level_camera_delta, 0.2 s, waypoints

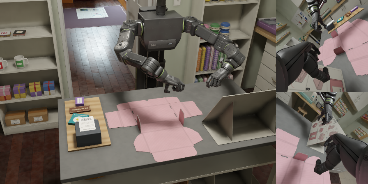R 202 770 1259, 20 98 -1, 98 -20 -5, 31, tips 13 9 91, 13 69 91, 5 37 62, -8 34 55, -18 33 50. L 405 771 1314, -18 98 -11, 82 21 53, 31, tips 13 -9 91, 13 -69 91, 5 -37 62, -8 -34 56, -18 -33 50. Base. Camera 975, 1 52 85, 100 -1 0

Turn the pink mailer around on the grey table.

R494500498499499500501t500500500i500501500m500500499r500500500l500500499 L494498498500499499501t500500500i500499500m501500499r500500499l500500500
